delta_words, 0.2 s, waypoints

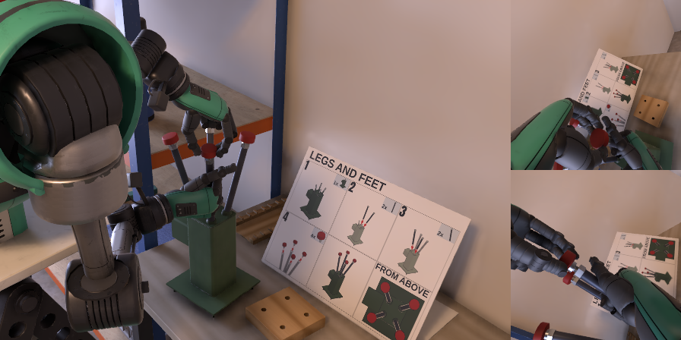R -68 577 1063, 35 -23 91, 94 9 -33, 0, tips 64 97 78, 22 44 57, 5 45 54, -12 44 54, -29 42 62. L -81 503 996, -4 98 21, -99 -1 -16, 24, tips 15 -27 124, 24 -67 125, 6 -66 124, -10 -40 62, -21 -39 56. Base. Camera 897, 1 48 88, 100 -1 0

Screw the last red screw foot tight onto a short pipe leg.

R left 3 down 2 tipnear 1 tipleft 1t501498502i500502499m500501498r500502499l500500499 L left 1 up 1 tipnear 1 cw 30 tipleft 6 close 15t501479494i498512497m500509496r500500498l500500498 B500500500
